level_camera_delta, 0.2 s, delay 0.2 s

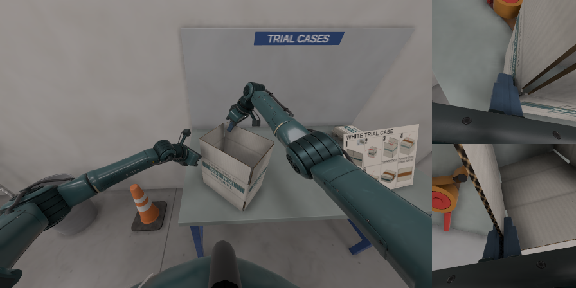R 68 360 577, -33 90 27, -66 -2 -75, 3. L -69 455 488, 50 65 57, 74 1 -67, 0. Base. Camera 607, 0 62 79, 100 0 0

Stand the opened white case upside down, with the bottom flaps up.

R500502500500500499498 L558501473500500500500 B500500500
